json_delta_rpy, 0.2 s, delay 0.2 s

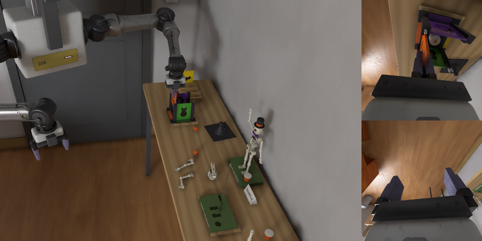R 578 -203 268, 0 0 -100, 0 100 0, 94. L 360 495 158, -1 0 -100, 37 93 -1, 3. Base. Camera 1575 -401 1166, -62 49 -62, 57 82 7

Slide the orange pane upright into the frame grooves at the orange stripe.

{"left": {"position": {"x": 0.0, "y": -0.1, "z": -22.1}, "grip": 0.00}}
